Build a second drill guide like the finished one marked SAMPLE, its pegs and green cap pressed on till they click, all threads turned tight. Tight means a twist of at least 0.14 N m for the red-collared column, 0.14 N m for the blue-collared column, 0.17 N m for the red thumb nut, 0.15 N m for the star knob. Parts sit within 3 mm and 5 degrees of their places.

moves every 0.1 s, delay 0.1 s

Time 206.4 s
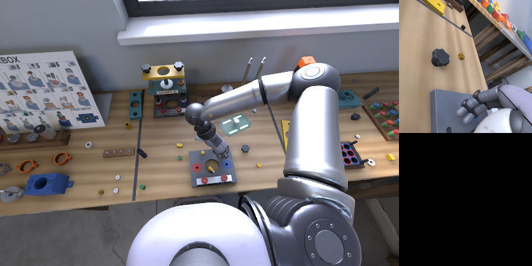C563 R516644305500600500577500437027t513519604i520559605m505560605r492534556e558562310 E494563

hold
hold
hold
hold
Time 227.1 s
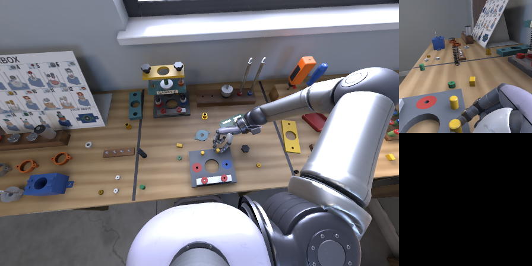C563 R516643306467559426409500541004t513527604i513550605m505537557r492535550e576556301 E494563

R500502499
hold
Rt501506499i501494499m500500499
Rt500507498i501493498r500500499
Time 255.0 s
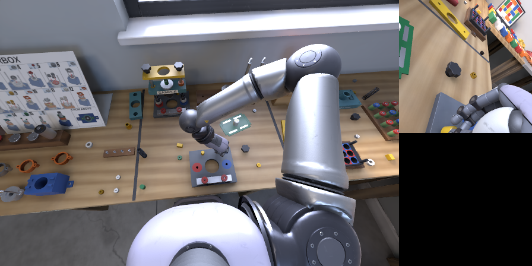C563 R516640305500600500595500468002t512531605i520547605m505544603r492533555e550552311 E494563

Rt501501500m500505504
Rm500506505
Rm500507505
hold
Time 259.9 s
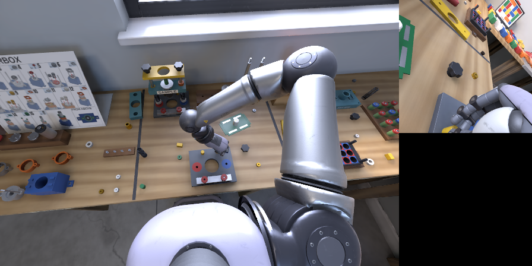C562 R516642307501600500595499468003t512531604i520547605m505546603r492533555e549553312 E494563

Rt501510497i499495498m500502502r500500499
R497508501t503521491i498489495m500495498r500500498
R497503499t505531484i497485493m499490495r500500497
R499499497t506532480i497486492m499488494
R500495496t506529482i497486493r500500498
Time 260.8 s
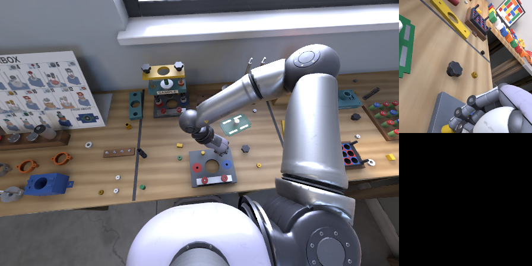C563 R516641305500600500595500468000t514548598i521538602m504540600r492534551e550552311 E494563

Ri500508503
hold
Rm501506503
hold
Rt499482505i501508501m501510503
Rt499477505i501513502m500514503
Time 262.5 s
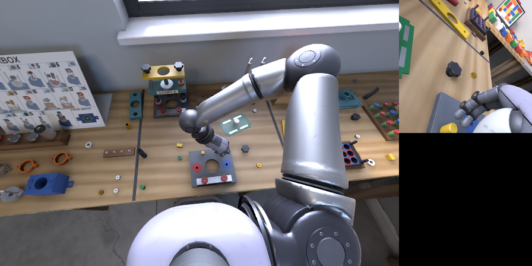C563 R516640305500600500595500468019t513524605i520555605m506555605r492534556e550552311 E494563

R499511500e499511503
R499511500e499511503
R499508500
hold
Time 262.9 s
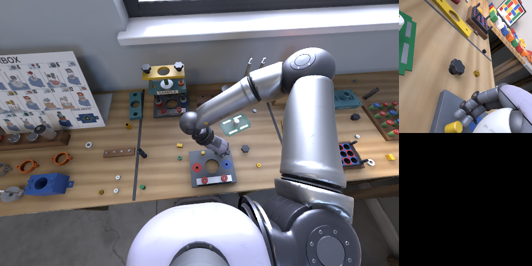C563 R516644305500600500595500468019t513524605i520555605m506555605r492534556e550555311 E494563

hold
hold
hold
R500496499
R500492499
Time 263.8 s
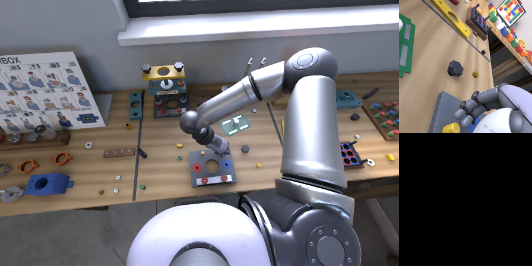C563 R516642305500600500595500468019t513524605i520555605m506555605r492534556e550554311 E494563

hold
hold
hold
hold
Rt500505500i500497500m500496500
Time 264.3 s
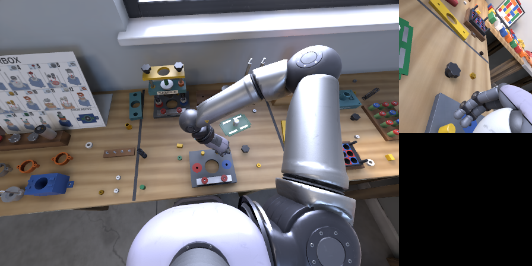C563 R516640305500600500595500468019t513524605i520555605m506555605r492534556e551553311 E494563

Ri500496500m500495500
Rt500505500m500495500
Rt500505500i500496500m500495500
Ri500496500
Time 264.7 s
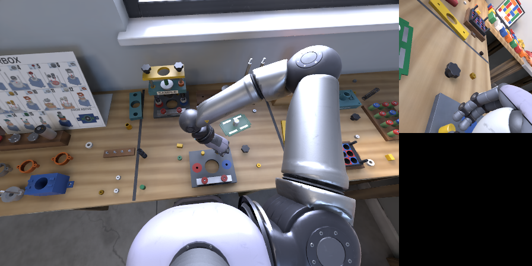C563 R516640305500600500595500468009t513528605i520551605m506550605r492534556e551553311 E494563

Ri500496500
Rt500506498m499497499
Rt502518493i498493497m499491496r500500498
Rt499500500i500499500m500500501r500501500
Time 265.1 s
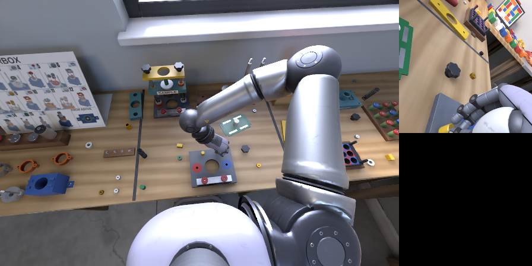C563 R516640305500600500595500468000t513534604i520547605m505546605r492534556e551553311 E494563

Rt499495502m500502501
Rt499494502r500500501
R500501500
hold
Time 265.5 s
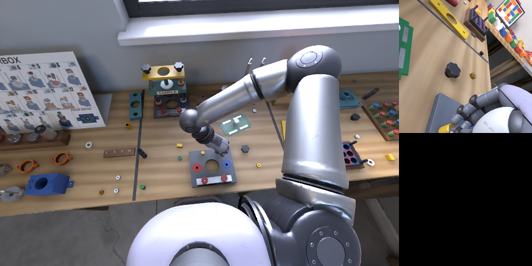C563 R516640305500600500595500468001t512533604i520547605m505546605r492534555e551553311 E494563

R499502500
R499503499
R499505500
R499507500
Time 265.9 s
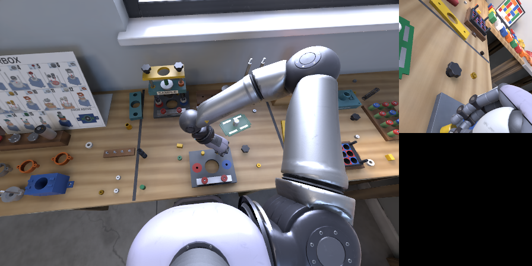C563 R516641305500600500595500468001t512532605i520547605m505546605r492534556e551553311 E494563

R498508501
R498510501
R497511502m501502502
R497513502m501503503
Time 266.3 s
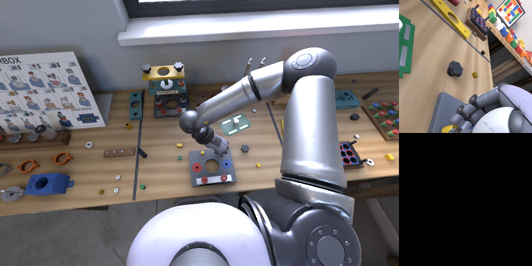C563 R516642306501600500595499468001t512532605i520547605m505544602r492534556e550554312 E494563

R497514502m501504504
R497515503m501504505
Rt501504499m500506505
Rt501509497i499497499m500503503r500500499
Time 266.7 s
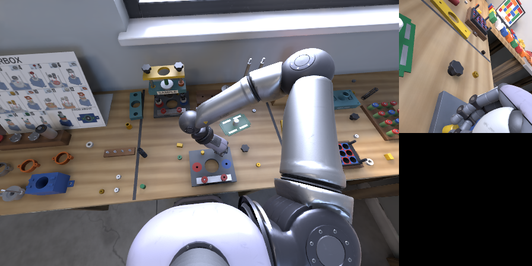C562 R516643306501600500595499468002t512530605i520547605m505544601r492534556e549555313 E494563

Rr500500498
hold
Rr500500498
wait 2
R499515502
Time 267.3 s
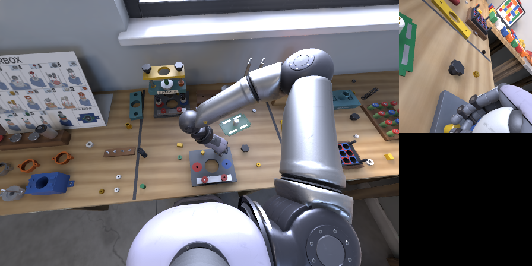C562 R515643307501600500595500468001t512532604i520547605m505545600r492534553e549555313 E494563

R499516502
hold
R499501503
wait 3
Rm500502502
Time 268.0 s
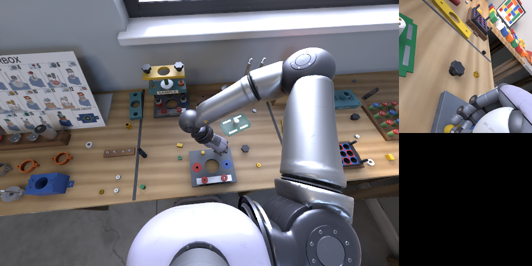C563 R515642306500600500595500468000t512535603i520545605m505545602r492534553e550554311 E494563

R500502500
R501500499t501500500i500501500m500504502r500500501
R503498497t500493501i500506501m500507503r500500502
R503497497t500489502i501509501m501510504
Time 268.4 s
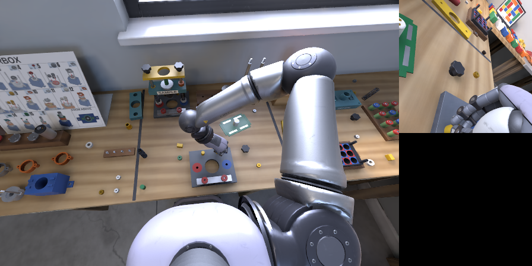C563 R515642306500600500595500468000t513536603i520545605m505545602r492534553e550554311 E494563

Rt500488501m501510503r500500502
Rt500492501i500505500m501509503
Rm500503501
R499500500t500499500
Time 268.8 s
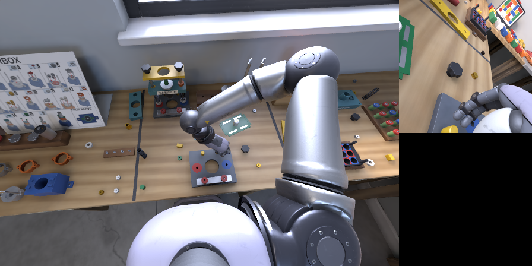C563 R516641305500600500595500468018t512524604i520554605m506556606r492534555e551553311 E494563

R499501500m500499499
R499505499
R499509499
R499511499
R499511500
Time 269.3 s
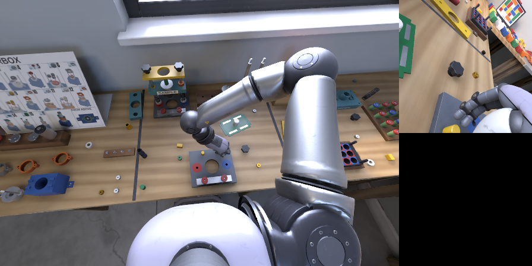C563 R516643305500600500595500468018t513524604i520555605m506555605r492534556e550554311 E494563

hold
R500504500
hold
hold
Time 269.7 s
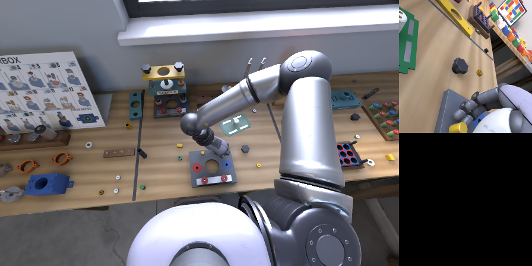C563 R516646305500600500595500468018t513524604i520555605m506555605r492534556e549556311 E494563

R499500499
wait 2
R499498498
R499497498
hold
R499498499
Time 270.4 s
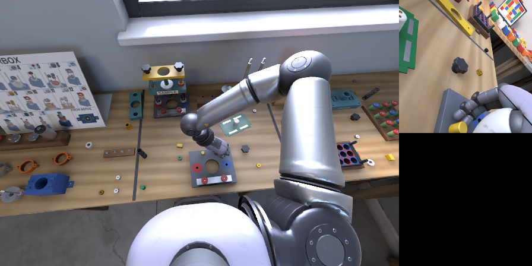C563 R516645305500600500595500468018t513524604i520555605m506555605r492534556e549556311 E494563

hold
hold
R499500499t500505500i500495500m500496500
hold
Ri500495500m500496500
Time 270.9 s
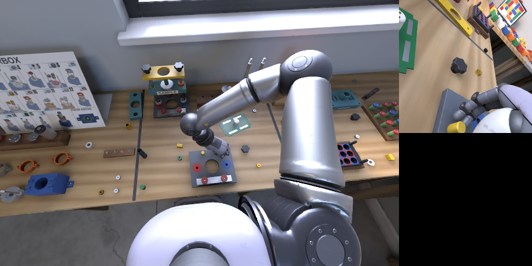C563 R516645305500600500595500468014t513526604i520553605m506553605r492534556e549556311 E494563

Rt500504500i500496500m500495500
R500499499t500501500i500499500m499500500r500500499
R500498499
R499497500t500501499i500500499
R499496499m500501500r500500499
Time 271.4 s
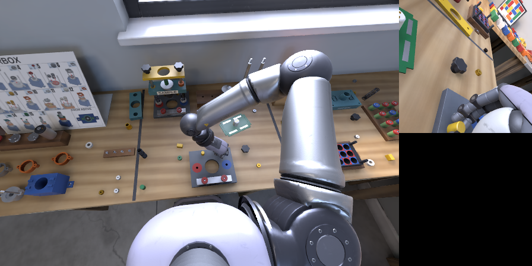C563 R516645305500600500595500468010t513527605i520550606m505551605r492534555e549556311 E494563

Rt500503499i500498500m500499500
R500497499
hold
hold
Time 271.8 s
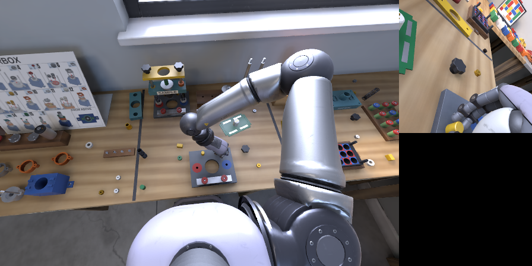C563 R516644305500600500595500468009t513528604i520550606m505551605r492534554e550555311 E494563

hold
hold
hold
R500498499
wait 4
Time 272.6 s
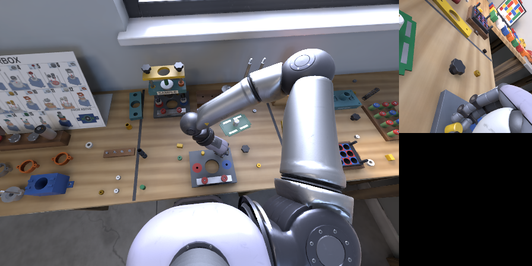C563 R516644305500600500595500468010t512527605i520549606m505550605r492534554e550555311 E494563

Rt500501500
Rt500501500i500501500
Rt500499500i500502500m500502500
Rt500497500i500503500m500503500
Rt500496500i500504500m500505500
Rt500492500i500510500m500508500
Ri500510500m500507500r500500501
Ri500507500
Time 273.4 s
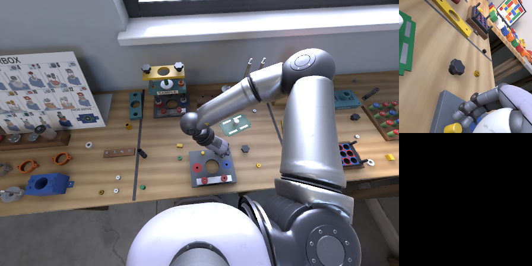C563 R516644305500600500595500468019t512523605i520554606m505555605r492534554e550555311 E494563

hold
Rr500500501
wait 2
R499493500500499500500
R499480500500498500500
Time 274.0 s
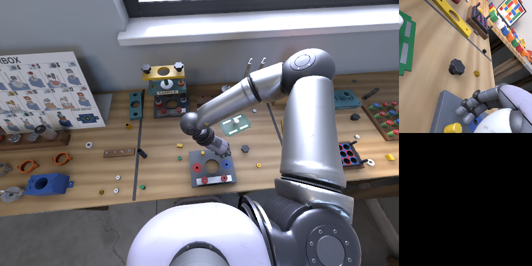C563 R516644305500600500595500468030t512518605i520561606m505560605r492534555e550555311 E494563

R500464502500494500500
R502450506500487500500
R505442513500480499500
R508441520500475499500
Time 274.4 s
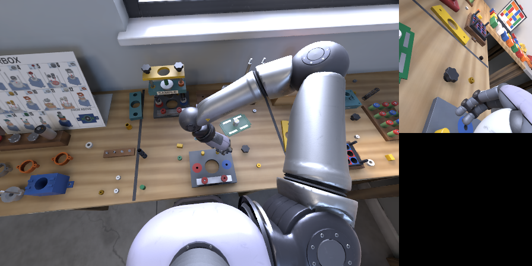C563 R516635306500600500596500473030t512518605i520561606m505560605r492534556e552549309 E494563

R511445528500471499500
R514450535500468500500e529477478
R516457541500467500500
R517463544500466500500
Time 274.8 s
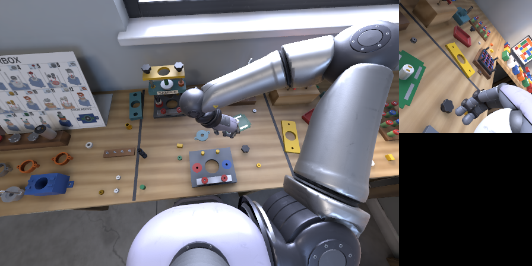C563 R520617314500600500600500503030t512518605i520561606m505560605r492534556e559538303 E494563

R518469547501465499500
R519473548501464499500
R519475550501463499500
R520477550500463499500
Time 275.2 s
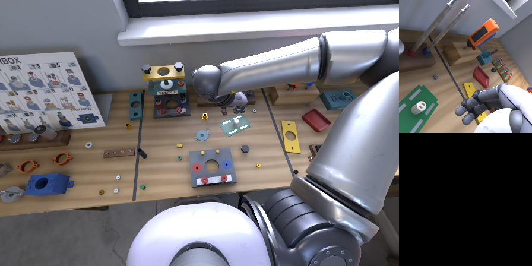C563 R525607328500600500592500540030t512518605i520561606m505560605r492534556e569535296 E494563

R520478551500463499500
R520478551501464499500
R520478552501465499500
R521477553501465499500
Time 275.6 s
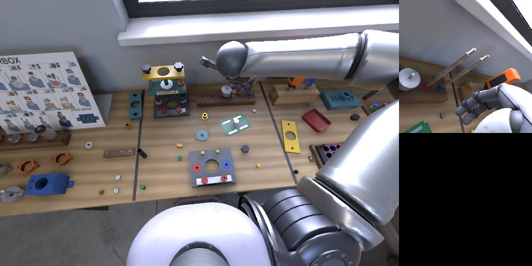C563 R532600345500600499569501572030t512518605i520561606m505560605r492534556e578537290 E494563

R521476554501466499500
R522476556501468500500
R522476555501471500500
R521477554501475500500
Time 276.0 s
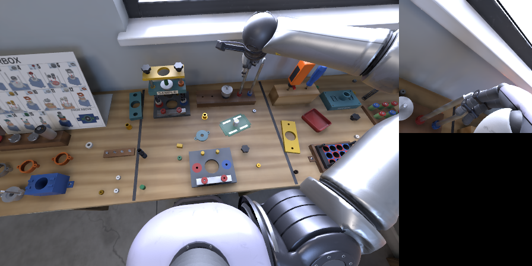C563 R538593362500600500538500593030t512518605i520561606m505560605r492534556e583540287 E494563

R517481543501482499500
R510487527501489499500
hold
hold
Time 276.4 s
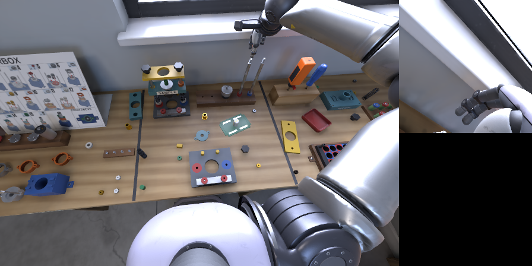C563 R544587377500600500516500599030t512518605i520561606m505560605r492534556e581541290 E494563

hold
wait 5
R498500499
hold
hold
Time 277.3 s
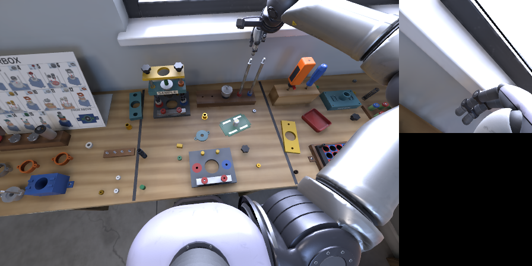C563 R545586378501600500515499599030t512518605i520561606m505560605r492534556e581541290 E494563

hold
R499499499
hold
B500499501
B497492507
B491480519
B485466532
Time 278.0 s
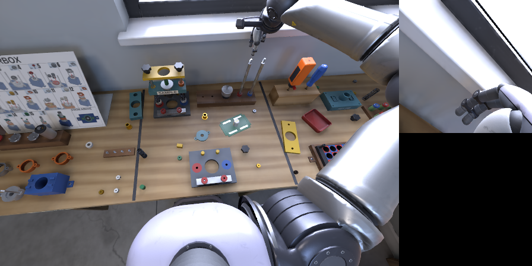C563 R545586378501600500515500599030t512518605i520561606m505560605r492534556e582541290 E494563

B481454542
B479447548
B479446550
B480450547
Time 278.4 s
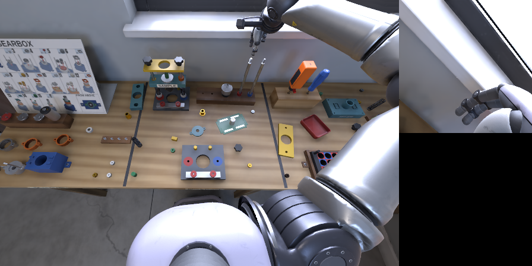C563 R545586378501600501515499599030t512518605i520561606m505560605r492534556e582541290 E494563

B483459540
B488471529
B494485515
hold
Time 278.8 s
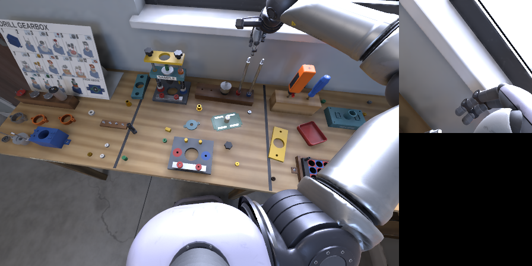C563 R544586378500600501515499599030t512518605i520561606m505560605r492534556e580541291 E494563

hold
hold
hold
hold
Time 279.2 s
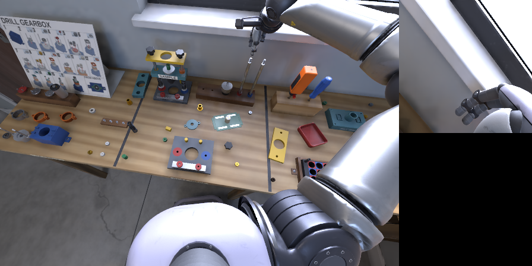C563 R544586378501600500515499599030t512518605i520561606m505560605r492534556e582541290 E494563

hold
hold
hold
hold
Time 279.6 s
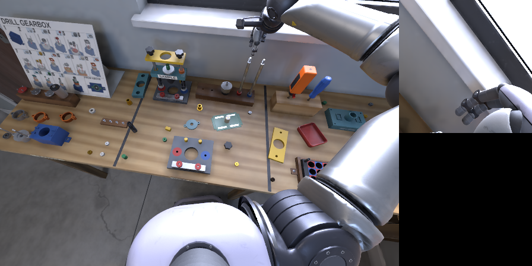C563 R545586378501600500515500599030t512518605i520561606m505560605r492534556e581541290 E494563

hold
R501504499
R502508500
R502509500
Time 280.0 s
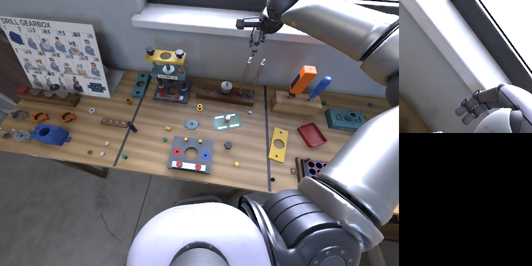C563 R545587378501600500515499599030t512518605i520561606m505560605r492534556e581541290 E494563

hold
hold
hold
hold
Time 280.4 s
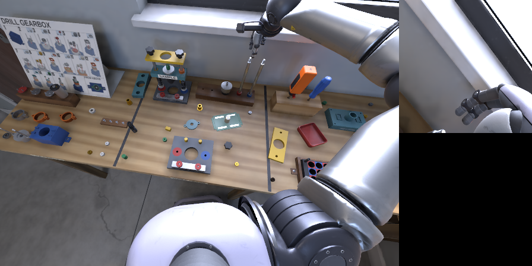C563 R545589378501600500515499599030t512518605i520561606m505560605r492534556e582542290 E494563

R499508500
R499518500
R499529500
R499534500500500501500
R498532500
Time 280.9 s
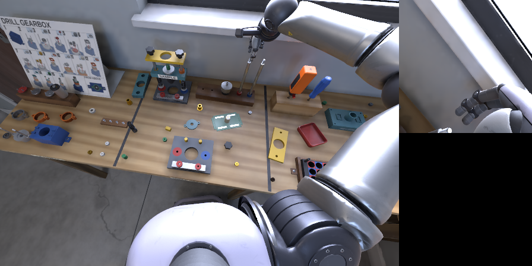C563 R545593378501600500515500599030t512518605i520561606m505560605r492534556e582543291 E494563

R499525499
R498516499500500500500
hold
hold
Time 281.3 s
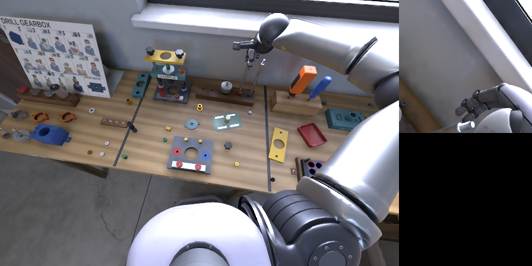C563 R545603378500600500515500599030t512518605i520561606m505560605r492534556e582546292 E494563

hold
R499499499
hold
Rt500505500i500494500m500496501
Rt500506500i500493500
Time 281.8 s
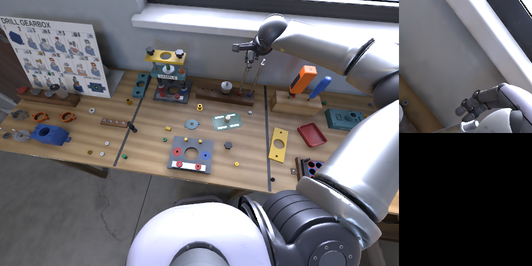C563 R545603378500600500515500599030t512518605i520561606m505560605r492534556e582546292 E494563

Rt500506500i500493500m500495500
Rt500505500i500493500m500494500
Rt500505500i500493500m500494500
Rt500505500i500494500m500494500
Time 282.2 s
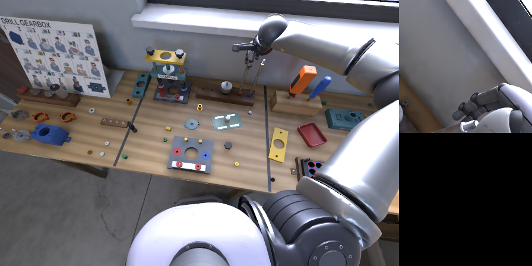C563 R545603378500600500515500599015t512525605i520552606m505554606r492534556e582546292 E494563

Rt500505499m500494499
Rt500503499i499497499m500498499
Rt501509497i499494498m500496498r500500499
Rt501514495i498491497m500494497r500500497
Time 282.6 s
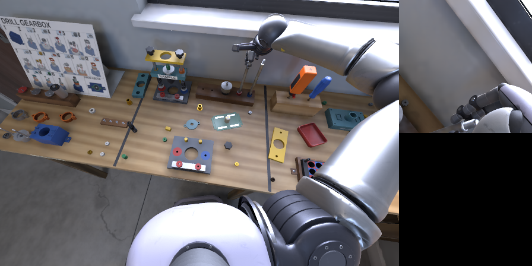C563 R545603378500600500515500599007t513529604i520547606m505549605r492534556e582546292 E494563

R499498499t502517494i498491496m500492496
R499493499t501510497i499494498m500495498
R499486499r500500498
R497478497500499500500r500500498
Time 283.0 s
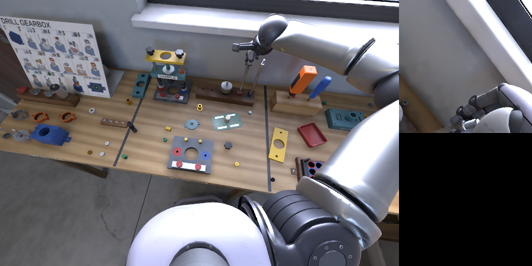C563 R545603378500600500515500599004t512531604i520546605m505548605r492534553e582546292 E494563

R493474493500497500500r500500498
R483475483500493500500t502511496m500494497r500500498
R473478472500488500500t502513496i498494498m500493497r500500498
R463483461500483500500t502514495i498493497m500492496r500500498
